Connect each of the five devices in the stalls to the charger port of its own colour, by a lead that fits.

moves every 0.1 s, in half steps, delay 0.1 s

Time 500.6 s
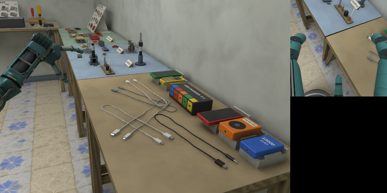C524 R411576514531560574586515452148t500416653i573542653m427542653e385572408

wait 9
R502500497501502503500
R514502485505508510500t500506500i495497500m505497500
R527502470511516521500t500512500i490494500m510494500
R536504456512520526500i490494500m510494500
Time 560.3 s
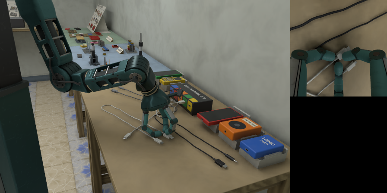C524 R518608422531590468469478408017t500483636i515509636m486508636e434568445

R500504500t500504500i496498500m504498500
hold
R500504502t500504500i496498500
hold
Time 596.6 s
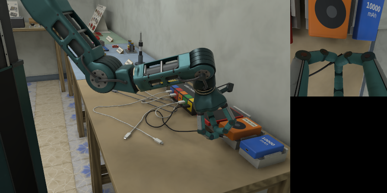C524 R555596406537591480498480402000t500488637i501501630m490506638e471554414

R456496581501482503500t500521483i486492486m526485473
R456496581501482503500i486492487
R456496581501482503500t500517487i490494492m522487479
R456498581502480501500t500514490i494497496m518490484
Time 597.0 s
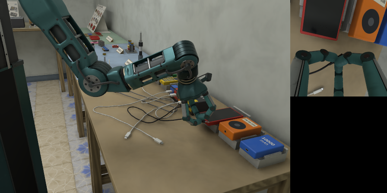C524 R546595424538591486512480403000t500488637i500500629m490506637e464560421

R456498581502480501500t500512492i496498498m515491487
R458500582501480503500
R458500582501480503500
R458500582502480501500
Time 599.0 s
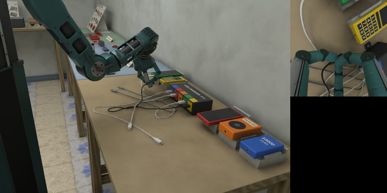C524 R509600517533593515578482440000t500488637i500500630m490506638e456558457

R517504515
R507500504500500500500t500514490i494497496m518490485
Rt500513491i496498497m516491486
hold
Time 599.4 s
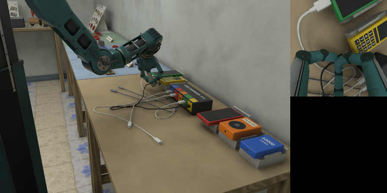C524 R512600520533593515579482441000t500488637i500500630m490506638e458556459

hold
hold
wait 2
R506500501501504498500
R512498503501506498500
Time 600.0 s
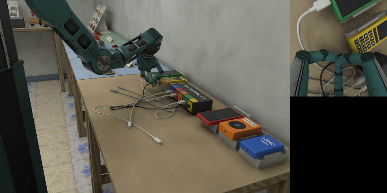C524 R512600520533593515579482441000t500488637i500500630m490506638e458556459

R512498503
R510500503
R508500502
R507500504
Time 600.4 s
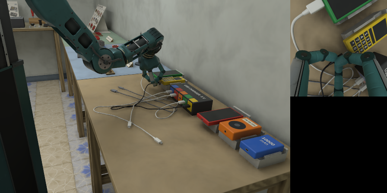C524 R514600521534593515577482439000t500488637i500500630m490506638e459555459

R507500504
R507498504
hold
hold
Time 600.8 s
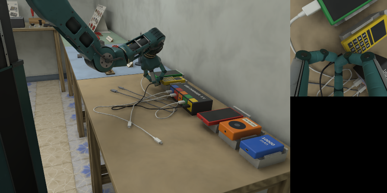C524 R515600522534593515577482439000t500488637i500500630m490506638e460554460

hold
R504500502
R507500504
R509498504t500514490i494497496m518490485
R512498503t500516488i492495494m520488482
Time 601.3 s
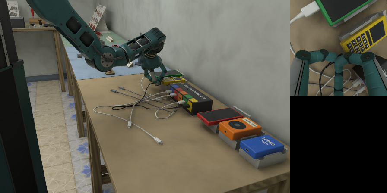C524 R516600522534593515577482439000t500488637i500500630m490506638e460554460

R512498503t500518486i490494491m522487478
R513498506t500520484i488493489m525486475
R514498507t500522482i486492486m527485471
R515498505t500523480i484491484m528484468
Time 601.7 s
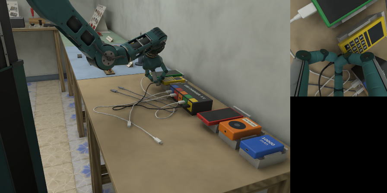C524 R517600522533593515577482439000t500488637i500500629m490506638e462553461

R515500505
R515500505i494496496
Ri501501505
R515496505
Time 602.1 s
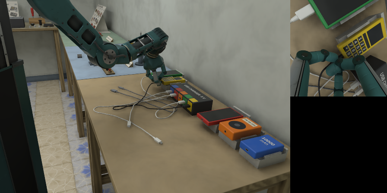C524 R518600523533593514577482439009t500490637i485491616m491505638e463552462

hold
Ri500500499m528484469
Rt500517486m523487478
R508498502t500506496i500500499m509495494
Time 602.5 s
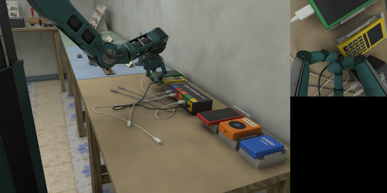C524 R518600523533593514577482439008t500490637i487493620m491505638e463551462

R500500500t500499500i501500501m500500501
R498502499503500495500t500499500i502501502m499500500
R496500498506500487500t500498499m498501499
R493500496510500474500t500498499i503502501m498501499
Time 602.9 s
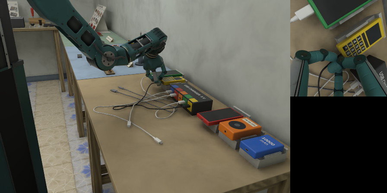C524 R518600523536592516576481438009t500487637i488493621m489506639e461553461

R487498494514500467500t500495499i508505504m496503499
R479490492515500465500t500490500i521512510m492505499
R474480490515500465500t500492500i522513512m494503499
R467470486515500465500t500497500i519511510m498501499
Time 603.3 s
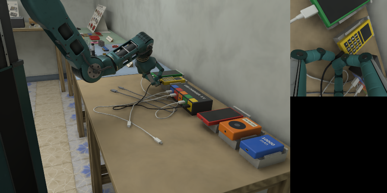C524 R515597521559576526569468435014t500479637i504502629m483510637e446564451

R462464482515502469500t500504500i510506507m502499500
R468466471520510485500
R477472460526518502500i502501502m502499500
R486478446527522509500
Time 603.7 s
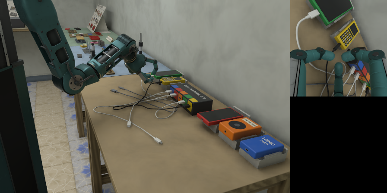C524 R508590515570564532560471426018t500482637i514508636m485509637e434570440

R491484436529524510500
R493486432530524508500
R492488429530522508500
R492490429530522508500
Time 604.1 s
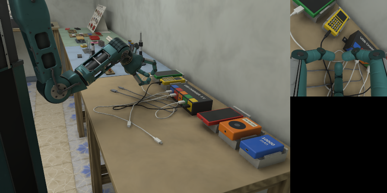C524 R506586501571562534548493412018t500483637i514508636m485509637e424572429

R494494430530522508500
R498494432529522510500
R500494431531522510500
R502494432531522510500
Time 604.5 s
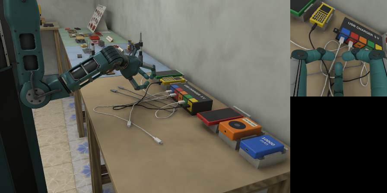C524 R505585488572560535534513407018t500483637i514508636m485509637e415572423

R504496433529522510500
R507494435528522511500
R510494434530522512500
R514496431530520512500
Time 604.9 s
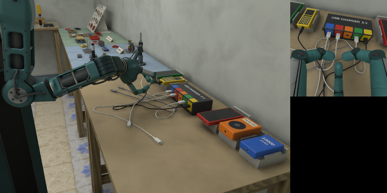C524 R506583473573558537517537409018t500483637i514508636m485509637e405571422

R515498427529520514500
R514496425527522513500
R511496423527522513500
R505496422529520514500
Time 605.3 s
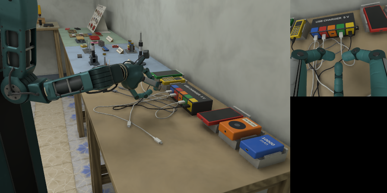C524 R509582457573557538499557418018t500483637i514508636m485509637e402571427

R501496420528520516500
R494496421528522516500
R490498424528522516500
R486498429527520518500
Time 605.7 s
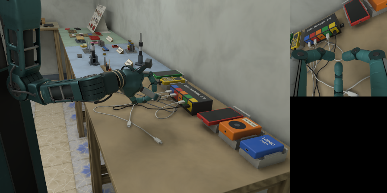C524 R508581438572556540478574436018t500483637i514508636m485509637e405571434

R484496432525520517500
R482498438525522517500
R483498443527522518500
R487498454528520516500
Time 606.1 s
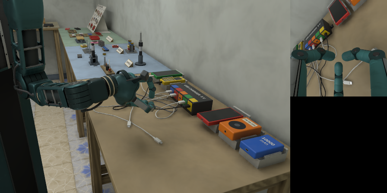C524 R504581424571557541459581457018t500483637i514508636m485509637e408571437

R494498466526520515500
R500500482515512510500
hold
R500500500
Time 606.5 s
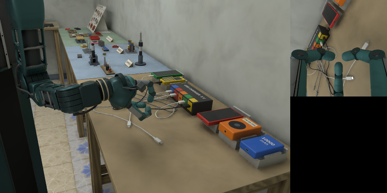C524 R504581419571557542450582471018t500483637i515508636m485509637e409571437

hold
B499500499
B491500490
B476501474
R496498500 B461502455
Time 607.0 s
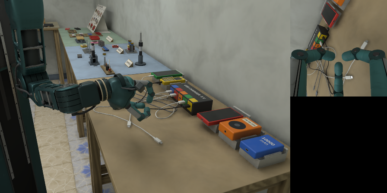C524 R502581418571558541450582472018t500483637i514508636m485509637e408571438

R489494500 B451503444
B448503443
R496498501500502500500 B453503448
B465502460
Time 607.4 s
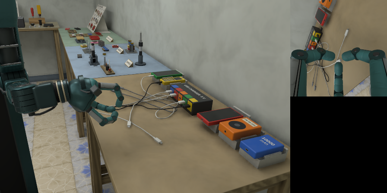C524 R474580407578557527446582481018t500483637i515508636m485509637e386571443

B481501479
R511504498 B495501489
R509504498 B501501481
B502501463
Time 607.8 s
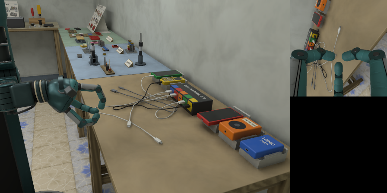C524 R469581403579557522445582485018t500483637i514508636m485509637e381571445

B500501448
B500501442
R496498499 B499501447
B500501460
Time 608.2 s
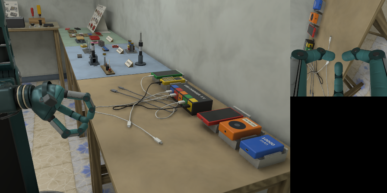C524 R461580388581557509443582494018t500483637i515508636m485509637e382571443

B500501479
B505501494
R502500502 B517501501
B533501501
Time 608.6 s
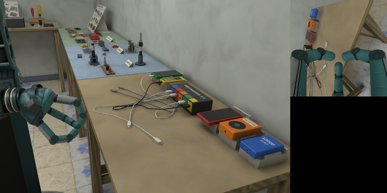C524 R462580384582557506443582496018t500483637i514508636m485509637e385571441

B546501497
R510506492 B552500496
B549500495
B540500497
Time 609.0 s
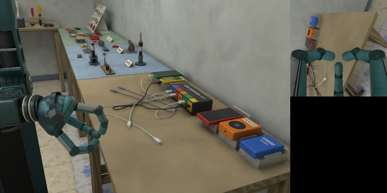C524 R480581370581558506442582496018t500483637i515508636m485509637e401571428

B525500498
hold
hold
hold
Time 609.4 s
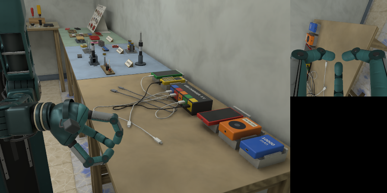C524 R484581366582558506443582497018t500483637i515508636m485509637e406571424

hold
hold
hold
hold
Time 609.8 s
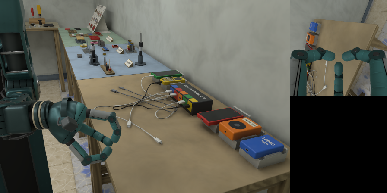C524 R484581366582557506443582496018t500483637i515508636m485509637e406571424

hold
hold
hold
R506500496486496506500
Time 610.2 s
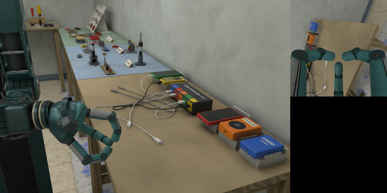C524 R483580367582557506443582496018t500483637i515508636m485509637e406571424

R512500494472492514500
R512498494466490516500
R512498496466490514500
R512498496466490512500
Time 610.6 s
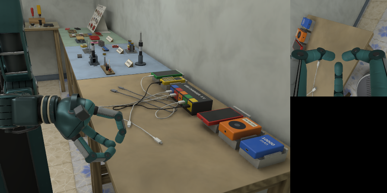C524 R486581365575566497436572474018t500483637i515508636m485509637e406571421

R512500494466488512500
R512500494468488512500
R512500494468488512500
R512500496466486510500
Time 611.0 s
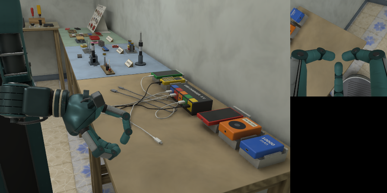C524 R488581364570570486433557452018t500483637i515508636m485509637e406572418

R512500496466484510500
R514500496468484510500
R514500496468484508500
R514500498468484508500
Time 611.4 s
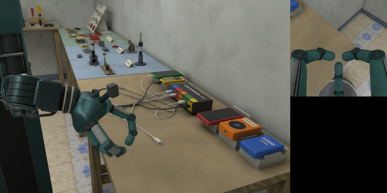C524 R491581363567571477436540434018t500483637i515508636m485509637e407572415

R514500498468484508500
R516502498468482508500
R516502500468482508500
R516502502468480508500
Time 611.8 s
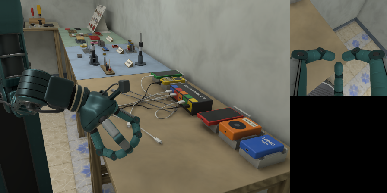C524 R494581362567568469444518419018t500483637i515508636m485509637e408572413

R516500502470480506500
R516502504470480506500
R518502504470480506500
R518502506470478506500
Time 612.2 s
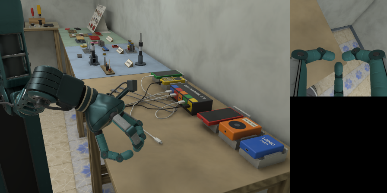C524 R498581362569562463458492409018t500483637i515508636m485509637e410572411

R518502508470478506500
R520502510470478506500
R520502510470478504500
R518502510470478504500
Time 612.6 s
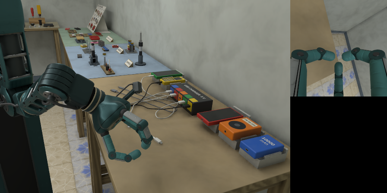C524 R502581364572557461472473408018t500483637i515508636m485509637e411572409

R518502512470478504500
R520502514472476506500
R520502516472476506500
R518502516472476504500
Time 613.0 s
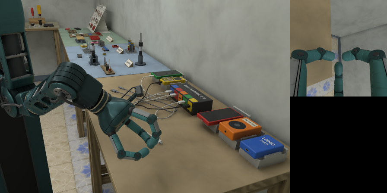C524 R507582367578550463492449414018t500483637i515508636m485509637e412572408

R518502518472476504500
R518502520472474504500
R518502520474474504500
R518504522474474504500
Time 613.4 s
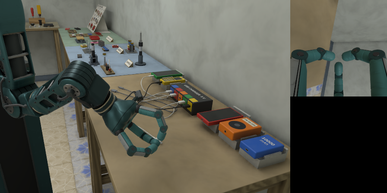C524 R511582372583545468509432427018t500483637i515508636m485509637e413572408

R518504522474474504500
R516502524474474506500
R514502526474474506500
R514502526474474504500
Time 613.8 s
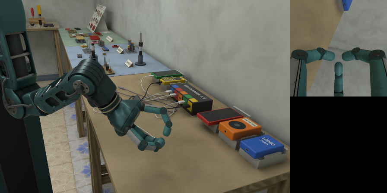C524 R514583377587543475523421442018t500483637i515508636m485509637e415572407

R514502524474474504500
R514502526474474504500
R514502528474472504500
R512502528474472506500
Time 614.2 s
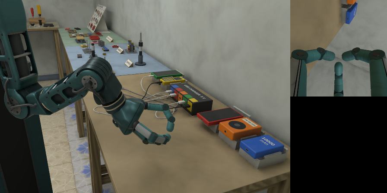C524 R517583382590541484534413465018t500483637i515508636m485509637e416572407

R510502528474474506500
R510502530476474506500
R508502530476472506500
R506502528474472506500
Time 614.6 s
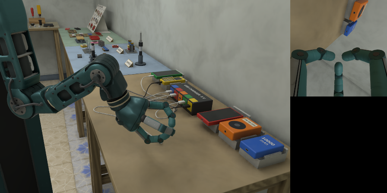C524 R520584390590544496543410493018t500483637i515508636m485509637e419572407

R506502528476472506500
R506502528476472506500
R504504528476472506500
R504502530476472506500
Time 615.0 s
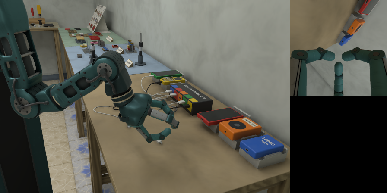C524 R521585397587548507546413520018t500483637i515508636m485509637e421572407

R502502528476472506500
R500502528474472506500
R500504526476474508500
R500502526476474508500
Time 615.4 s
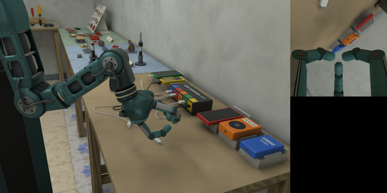C524 R521585403583554515543422545018t500483637i515508636m485509637e423571408

R498502526476472508500
R498502524476472508500
R496504524476472508500
R494504524474472508500
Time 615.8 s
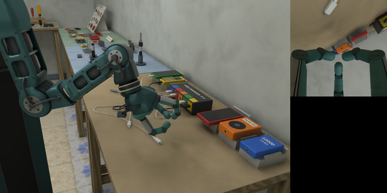C524 R520586408575562521536434566018t500483637i515508636m485509637e426571409

R494502522474474508500
R494502520476474508500
R494504520476474508500
R492504518474474510500
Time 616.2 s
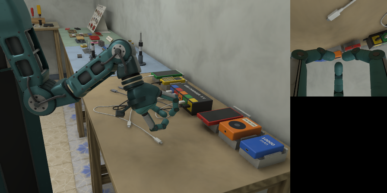C524 R519587413568570522526449582018t500483637i515508636m485509637e427571410

R492504518474474510500
R492504516476474510500
R492504514474474510500
R490506514474476510500
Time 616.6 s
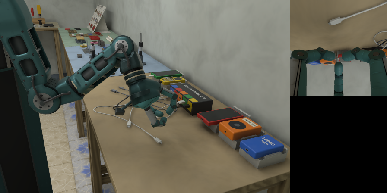C524 R517588416558579520512467594018t500483637i515508636m485509637e429570412

R490506514474476510500
R490506512474476510500
R488506510472476510500
R488506510472476510500
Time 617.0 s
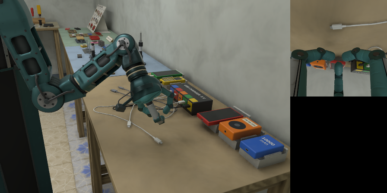C524 R514590419547587512493490599018t500483637i515508636m485509637e430570414

R490508508474476510500
R490508508474478512500
R490508506474480510500
R494504504482488506500
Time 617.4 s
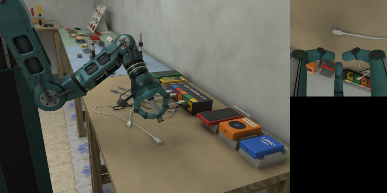C524 R511592420539592501477509597018t500483637i515508636m485509637e430570416

hold
hold
hold
R494504502488492504500
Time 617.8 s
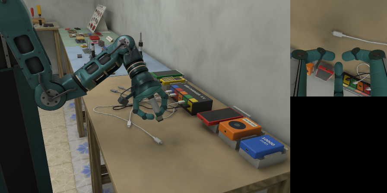C524 R511592420538593499475512596018t500483637i515508636m485509637e430570417

R490508506476482510500
R488510506472478512500
R488512506470480512500
R486514506470482512500
